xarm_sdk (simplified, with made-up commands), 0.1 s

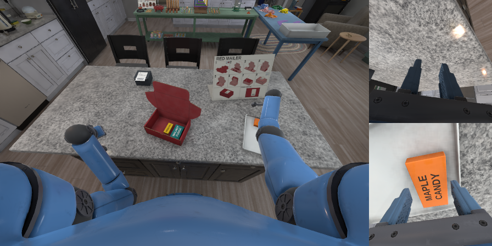R 605 -558 1059, -12 -25 -96, 91 -42 0, 73. L 427 459 1177, 45 32 -84, -57 82 0, 34. Base. Head 0 55. Camera 102 0 1758, 57 0 -82, 0 -100 0
right.set_servo_cartesian([605.0, -558.2, 1058.9, 180.0, 16.1, 65.1])
right.set_gripper_position(661)
left.set_servo_cartesian([426.6, 459.2, 1177.0, -180.0, 33.3, -144.9])
left.set_gripper_position(312)
base.move(0.0, 0.0, 0.0)
head.move(0.1, 55.1)

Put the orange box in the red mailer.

right.set_servo_cartesian([601.8, -563.1, 1034.5, 179.9, 16.1, 64.8])
left.set_servo_cartesian([426.6, 458.9, 1177.1, -180.0, 33.3, -144.9])
base.move(-0.1, 0.1, 0.0)
